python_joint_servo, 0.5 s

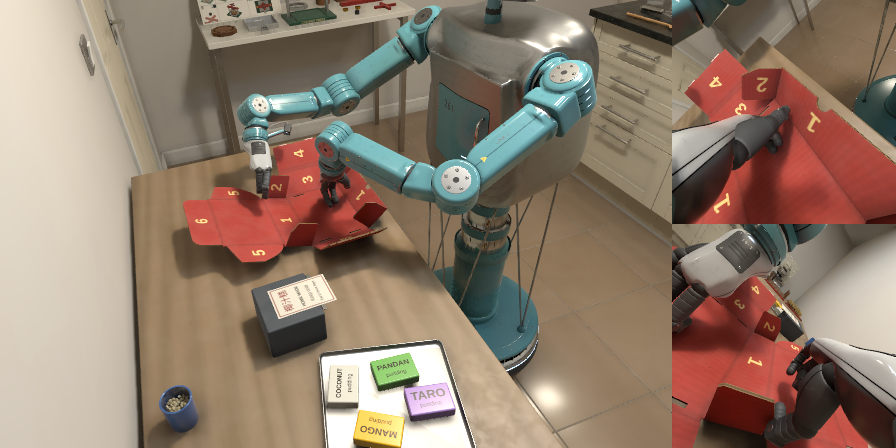R joints 62 16 -28 59 74 -72 -61, 640 -108 54, 16 22 -96, 27 93 26, 27, tips 13 18 106, 16 77 108, 6 43 74. L joints 69 7 -64 78 66 -87 -31, 482 -13 14, 1 32 -95, 4 95 32, 0, tips 64 -95 80, 23 -80 105, 5 -82 111. Torso joints 283. Base. Camera 897 910 769, -31 -72 -62, -90 44 -6
right.servo_j([1.085, 0.275, -0.493, 1.030, 1.298, -1.260, -1.064])
right.gripper.move(0.027)
right.move_thumb(0.013, 0.018, 0.106)
right.move_index(0.016, 0.077, 0.108)
right.move_middle(0.006, 0.043, 0.074)
left.servo_j([1.212, 0.120, -1.123, 1.358, 1.155, -1.516, -0.544])
left.gripper.move(0.000)
left.move_thumb(0.064, -0.095, 0.080)
left.move_index(0.023, -0.080, 0.105)
left.move_middle(0.005, -0.082, 0.111)
torso.move(0.283)
base.move(0.000, 0.000, 0.000)

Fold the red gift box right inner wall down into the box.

right.servo_j([1.009, 0.345, -0.484, 1.274, 1.383, -1.416, -1.040])
right.gripper.move(0.029)
right.move_thumb(0.020, 0.015, 0.107)
right.move_middle(0.006, 0.044, 0.075)
left.servo_j([1.215, 0.110, -1.135, 1.335, 1.146, -1.524, -0.541])
left.move_middle(0.004, -0.087, 0.114)
